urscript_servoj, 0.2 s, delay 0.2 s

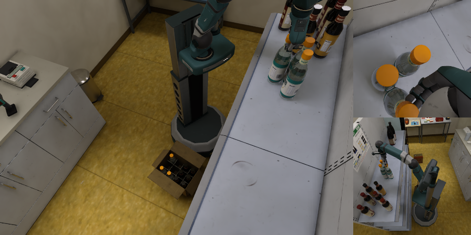R joints -9 17 56 107 48, 500 105 1493, -46 38 -80, 62 -51 -60, 36, tips 15 19 125, 21 71 125, 4 69 125. Torso joints 791. Base. Camera 900 -599 2104, -49 21 -85, 53 84 -10
servoj([-0.1550, 0.2932, 0.9789, 1.8673, 0.8445])
rq_move(160)
set_thumb([0.015, 0.019, 0.125])
set_index([0.021, 0.071, 0.125])
set_middle([0.004, 0.069, 0.125])
set_torso([0.791])
set_base([0.000, 0.000, 0.0000])

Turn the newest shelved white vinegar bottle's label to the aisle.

servoj([-0.1579, 0.2998, 0.9697, 1.8681, 0.7948])
rq_move(205)
set_thumb([0.016, 0.034, 0.122])
set_index([0.021, 0.061, 0.123])
set_middle([0.004, 0.063, 0.123])
set_base([0.000, 0.000, 0.0001])
